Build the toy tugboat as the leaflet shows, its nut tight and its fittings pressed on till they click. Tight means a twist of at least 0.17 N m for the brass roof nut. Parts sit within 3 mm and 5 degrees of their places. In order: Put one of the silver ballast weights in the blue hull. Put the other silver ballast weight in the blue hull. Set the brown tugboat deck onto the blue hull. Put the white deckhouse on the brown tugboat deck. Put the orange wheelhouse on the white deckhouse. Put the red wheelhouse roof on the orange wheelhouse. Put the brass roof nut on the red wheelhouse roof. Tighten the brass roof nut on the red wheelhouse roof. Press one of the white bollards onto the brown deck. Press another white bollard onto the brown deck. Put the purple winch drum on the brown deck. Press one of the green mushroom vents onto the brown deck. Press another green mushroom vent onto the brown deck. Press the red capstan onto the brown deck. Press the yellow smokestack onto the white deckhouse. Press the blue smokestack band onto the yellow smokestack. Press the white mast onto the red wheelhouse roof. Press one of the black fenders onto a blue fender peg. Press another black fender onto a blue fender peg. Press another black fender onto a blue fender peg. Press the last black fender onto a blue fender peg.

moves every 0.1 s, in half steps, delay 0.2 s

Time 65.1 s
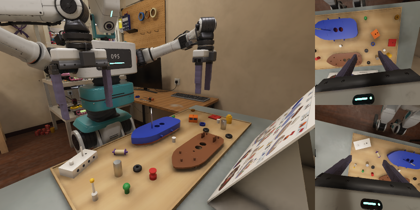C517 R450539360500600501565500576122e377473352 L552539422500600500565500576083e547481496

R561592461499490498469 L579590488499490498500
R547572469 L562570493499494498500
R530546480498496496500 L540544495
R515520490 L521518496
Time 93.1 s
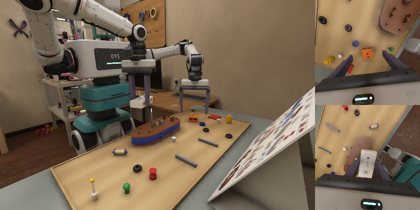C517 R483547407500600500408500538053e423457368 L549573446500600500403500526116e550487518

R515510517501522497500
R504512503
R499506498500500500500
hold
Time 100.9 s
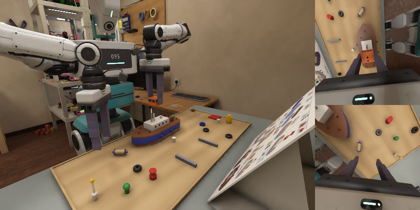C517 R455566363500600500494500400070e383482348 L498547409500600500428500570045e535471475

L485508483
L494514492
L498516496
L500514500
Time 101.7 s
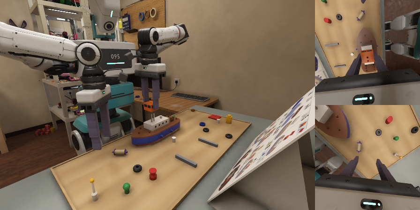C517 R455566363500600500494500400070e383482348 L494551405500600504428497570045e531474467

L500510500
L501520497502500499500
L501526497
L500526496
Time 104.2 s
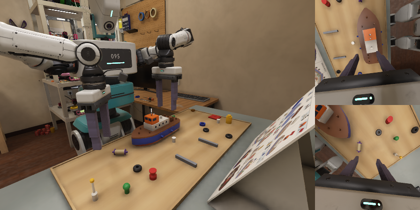C517 R455566363500600500494500400070e383482348 L514556416500600500429500571068e541476482

L596532558e521520575
L598532557501504497500e515518571
L597532556501504497500e511522564
L597532556502504499500e508524559
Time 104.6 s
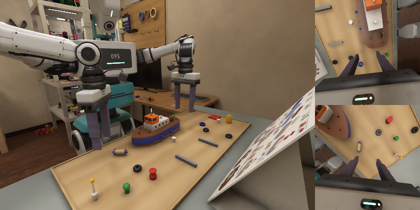C517 R455566363500600500494500400070e383482348 L535563429499600500432500573068e548482500

L598532557500504500500e505524554
L598532557500504500500
L597532556
L597532556501502497500
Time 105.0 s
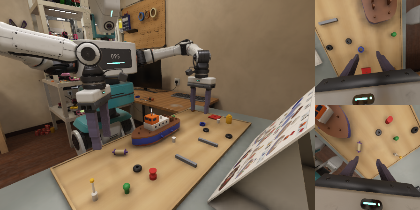C517 R455565363500600500494500400070e383482348 L557570441499600500434500575068e550488513

L590530552501504497500
L566524540
L540518524
L519508510
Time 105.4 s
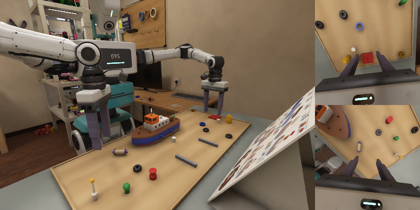C517 R455566363500600500494500400070e383482348 L578577453500600500436500577068e550493521

L505502502
hold
hold
hold
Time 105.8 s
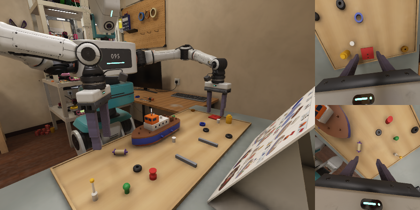C517 R455566363500600500494500400070e383482348 L581579455500600500436500577068e550495522

L500514500
L500528500
L500526500
L500518500
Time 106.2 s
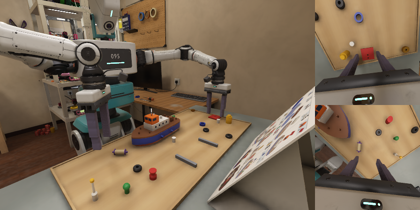C517 R455566363500600500494500400070e383482348 L581580455500600500436500577068e550495521

hold
hold
L499500498
hold
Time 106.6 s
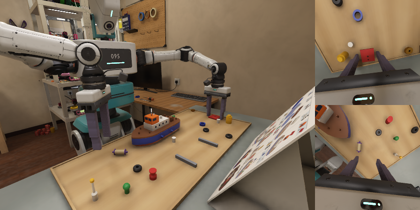C517 R455566363500600500494500400070e383482348 L581585455500600500436500577068e551497521

L500500500500500500460
L498500501500500500460
L498500501500500500460
hold
L502500499500500500460
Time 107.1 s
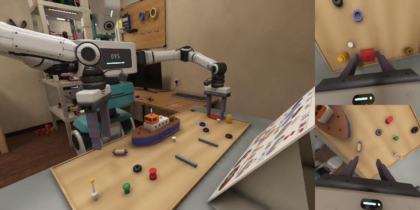C517 R455566363500600500494500400070e383482348 L581585455500600500436500577068e551497521

L502500499500500500490e499492498
L498498501500500500490
L495484498500500500490
L486468491
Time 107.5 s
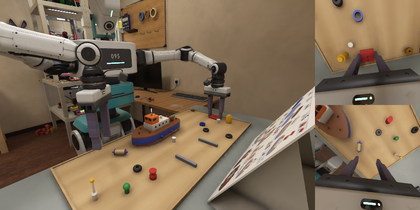C517 R455566363500600500494500400070e383482348 L581585455500600500436500577051e551496520

L455458474
L423458456501498502500
L410456448501496502500
L406456445
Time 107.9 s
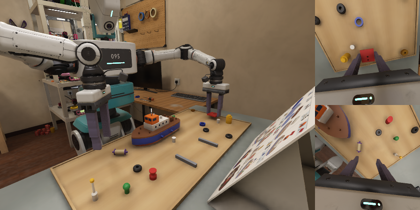C517 R455566363500600500494500400070e383482348 L576579452500600500436500577051e550493521

L405456448500496500500e497468463
L404456446e495464455
L404456446499496503500
L405458448499496503500
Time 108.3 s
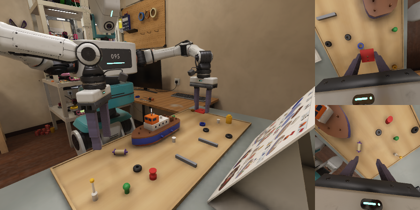C517 R455566363500600500494500400070e383482348 L556569441501600500434500575051e550487514

L407458447501496502500
L406456445501496502500
L406456445500496500500e477464433
L407456447498496501500e471462432
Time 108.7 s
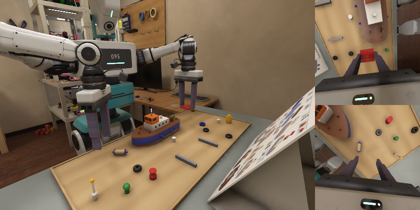C517 R455565363500600500494500400070e383482348 L534559429500600500431500573051e548481502

L407456447498496501500e466466430
R500500500 L410460448
L422480455500498500500
L440500466
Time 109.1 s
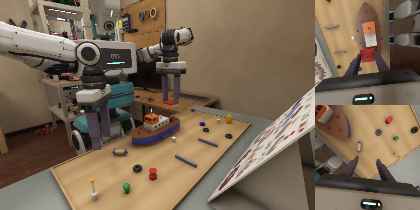C517 R455565363500600500494500400070e383482348 L513549417501600500429500571051e541473486

L467512481
L490514494
hold
L503502501498500501500
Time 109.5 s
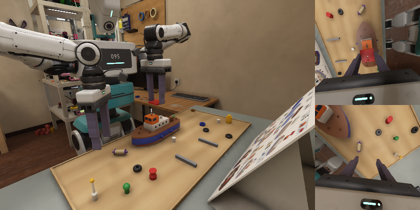C517 R455566363500600500494500400070e383482348 L499547410501600501428500570051e535471475

hold
hold
L486502487509498500500
L473502474516496501500
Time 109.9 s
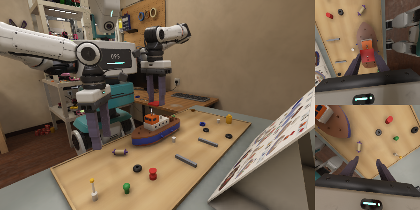C517 R455565363500600500494500400070e383482348 L500549410500600500428500570051e536472475

L469502471515498499500
L477504478511500499500
L487512489
L495518496
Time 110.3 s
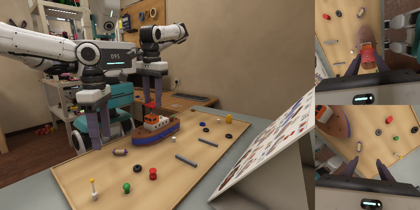C517 R455566362500600500494500400070e383482348 L495549405500600509427494568051e529473465

L499516498
L500512500
L500508500
hold
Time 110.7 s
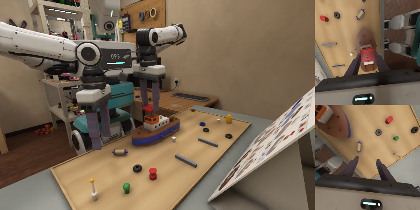C517 R455565363500600500494500400070e383482348 L493552404500599511427493568051e528475462

hold
hold
L499510498500498500500
L501520497
L501526497
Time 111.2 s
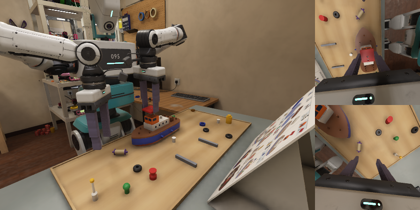C517 R455565363500600500494500400070e383482348 L493553404500599511427493568051e528475462

L501524497498500501500
L502518499488500499500
L500512500478500498500e521486532
L500504500484500499500e513484525
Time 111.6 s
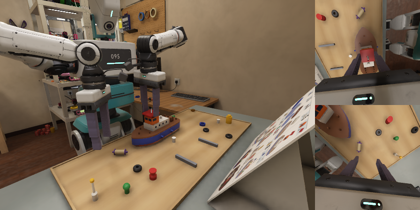C517 R455565363500600500494500400070e383482348 L493558403500599511427492568051e528478461

hold
L500500500
hold
L500500500500500500517
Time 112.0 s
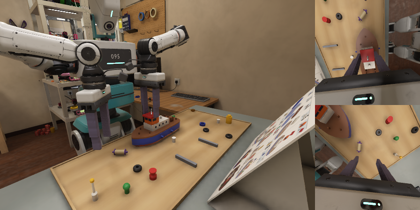C517 R455566363500600500494500400070e383482348 L493559403500600500427500568051e531475466

hold
hold
hold
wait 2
L501496502
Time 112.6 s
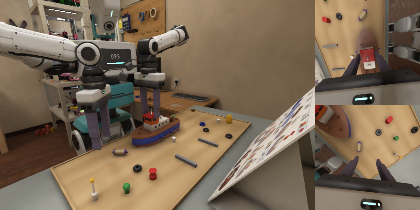C517 R455565363500600500494500400070e383482348 L493559403500600500427500568068e531475466

L502478504
L509464513500498500500
L536478547500496500500
L562502580500494500500
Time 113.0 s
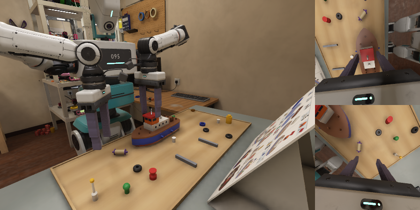C517 R455565363500600500494500400070e383482348 L493557404500600500427500568068e531474467

L574518595500490500500
L576528598500488500500
L576532598502488499500
L574532599503488501500e529520611
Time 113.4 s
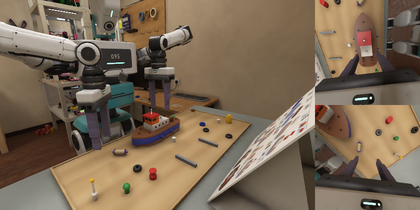C517 R455565363500600500494500400070e383482348 L505556418500600499423501564068e541474483

L574532599503488501500e520524616
L576530598502488499500e509528617
L576530598502486499500e499530620
L576530598502486499500e490540616
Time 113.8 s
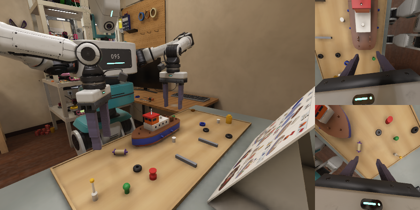C517 R455565363500600500494500400070e383482348 L522563440500600500418500557068e548479509

L576532598502488499500e480542609
L576532598502490499500e471542601
L578530597502490499500e464542595
L573530593502492499500e462544583
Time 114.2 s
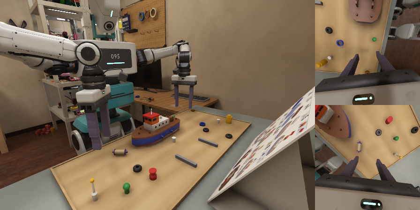C517 R455565363500600500494500400070e383482348 L539570462500600500412500548068e546488536

L557522572502494499500e470538556
L538514548
L518508522501498497500
L505502506
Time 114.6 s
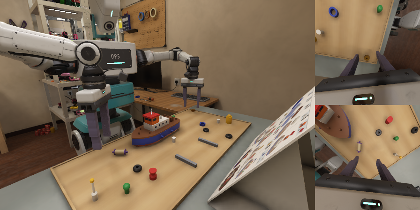C517 R455565363500600500494500400070e383482348 L555576482499600500409499543068e538497554

hold
hold
L502516499500500500473
L502532499
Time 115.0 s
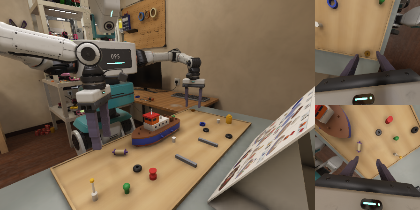C517 R455565363500600500494500400070e383482348 L557577485500600500409500542068e537499557

L502532499
L500520500
L499508498500500500500
hold
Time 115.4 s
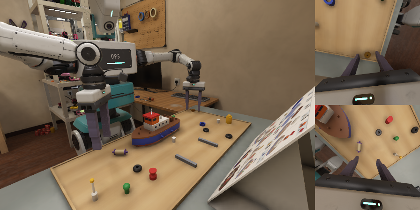C517 R455565363500600500494500400070e383482348 L557583485500600500409500542051e537499556

L500500500
hold
hold
hold
L500500500500500500460
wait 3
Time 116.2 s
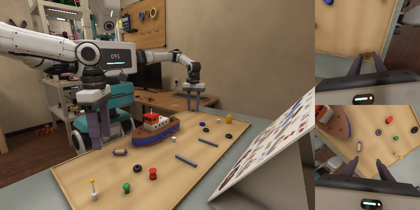C517 R455565363500600500494500400070e383482348 L557584485500600500409500542041e537499555

hold
hold
L499488498500498500500
L498468496500496500500
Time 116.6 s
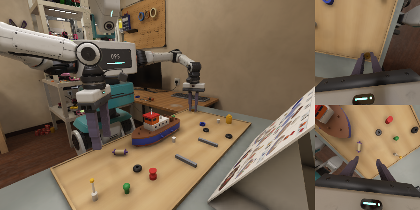C517 R455565363500600500494500400070e383482348 L557584485500600500409500542023e537499555

L484452477500480500500
L459448443500456500500
L441450418502438499500e537460433
L434458408501424502500e539450414
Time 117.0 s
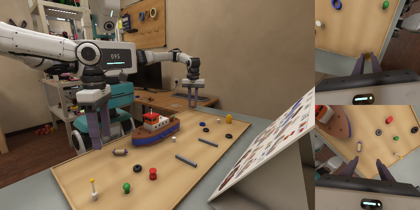C517 R455565363500600500494500400070e383482348 L554576481500600500405500530023e538498555

L432464409499414503500
L435466414498412501500
L439468417498412501500
L441468418498410501500
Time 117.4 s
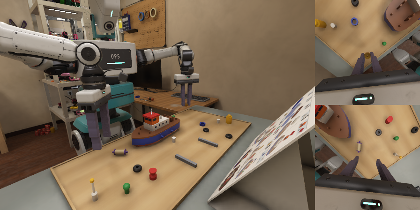C517 R455566363500600500494500400070e383482348 L540567461500600501404500472023e546488537

L442468420500410500500e501454407
L443468421500412500500
L442468420498412501500
L441468416498410501500
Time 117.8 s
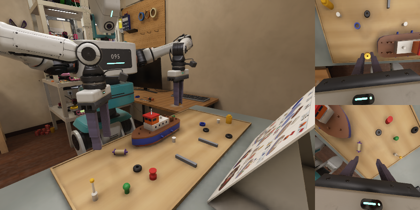C517 R455566363500600500494500400070e383482348 L526560443500600501443501418023e548479516

L437466413500412500500
L434464408499416498500e455456400
L434464408497426499500e448458408
L439468417498440501500
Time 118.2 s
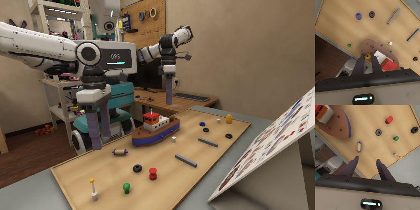C517 R455565363500600500494500400070e383482348 L512552424500600501507501400023e543471494

L457480439498460501500
L481500472498482501500
L495510496
L501506502
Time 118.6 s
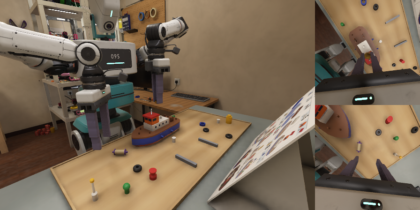C517 R455566362500600500494500400070e383482348 L501547408500600501544500410023e532464476

hold
hold
L486500489
L470500482
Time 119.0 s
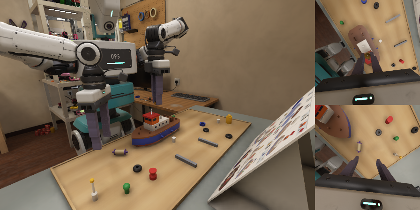C517 R455565363500600500494500400070e383482348 L500548408500600500545500411023e532465475

L467502481
L477506485
L489512492
L496516497
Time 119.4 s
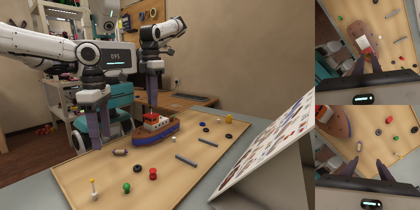C517 R455566363500600500494500400070e383482348 L495548405500600500545500411023e529465471

L500516500
L500512500
L500506500
L500502500
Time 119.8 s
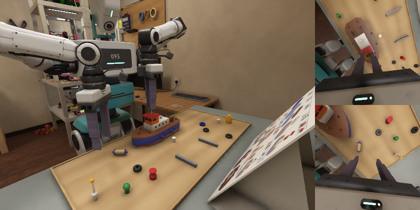C517 R455565363500600500494500400070e383482348 L494551404500600500545500411023e528466469

hold
hold
L500512500
L500522500
L500520500
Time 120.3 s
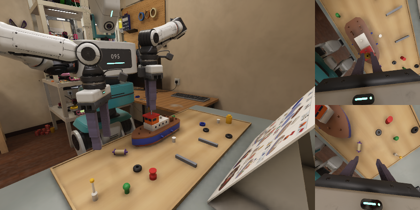C517 R455565363500600500494500400070e383482348 L494552404500600500545500411023e528466469

L500512500500504500500
L500506500500530500500
L500502500500560500500
L500502500500588500500
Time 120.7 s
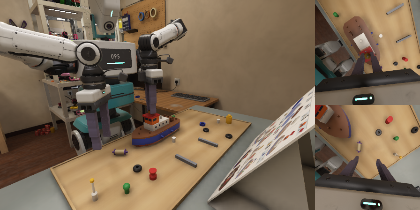C517 R455565363500600500494500400070e383482348 L494556404500600500544500410023e528468468

L500502500500608500500
L501502502500616500500
L503502501500616500500
L503502501500616500500
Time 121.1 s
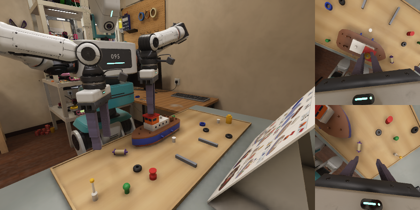C517 R455565363500600500494500400070e383482348 L494556404500600500472500404023e531472467

L502502499500616500500
L502502499500616500500e506516499
L502502499500616500500
L502502499500616500500
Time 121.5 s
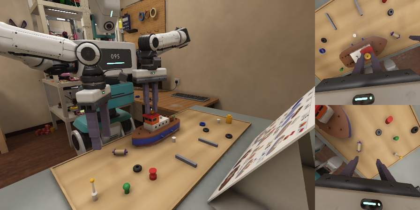C517 R455565363500600500494500400070e383482348 L494556404500600500408500462023e533478467

L504502498500616500500
L504502498500618500500
L504502498500616500500
L504502498500616500500
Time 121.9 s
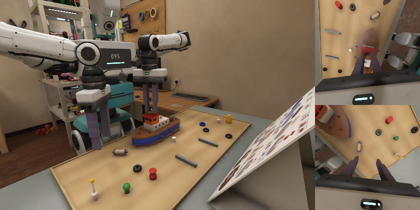C517 R455565363500600500494500400070e383482348 L494556404500600500413500549023e534482467

L501502497500616500500e502512499
L501502497500616500500
L501502497500616500500
L501502497500616500500
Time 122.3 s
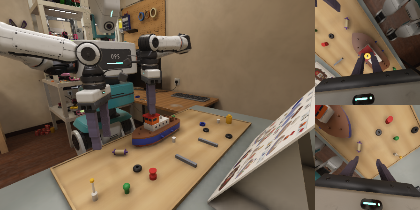C517 R455566363500600500494500400070e383482348 L494556404500600500472500596023e535486467

L501502497500616500500
L499502498500616500500
L499502498500616500500e502508499
L499502498500618500500
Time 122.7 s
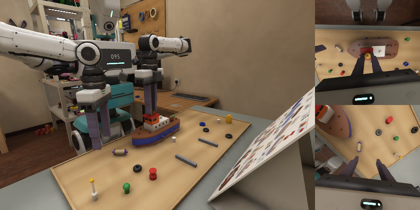C517 R455565363500600500494500400070e383482348 L494556404500600500566500575023e536489466

L499502498500614500500
L499502498500596500500
L499502498500574500500
L497502499500542500500
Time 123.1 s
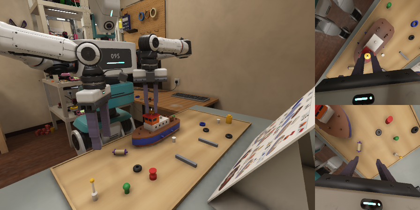C517 R455565363500600500494500400070e383482348 L494556404500600500600500498023e536491466

hold
hold
L500500500
hold
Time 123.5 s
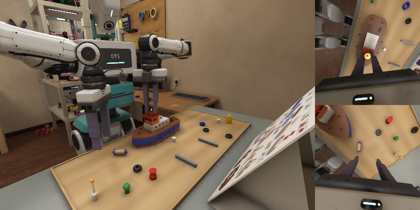C517 R455565363500600500494500400070e383482348 L494556404500600500596500472023e536492466

hold
hold
L500500500500500500511
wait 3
L500500500500498500500
L500502500500476500500
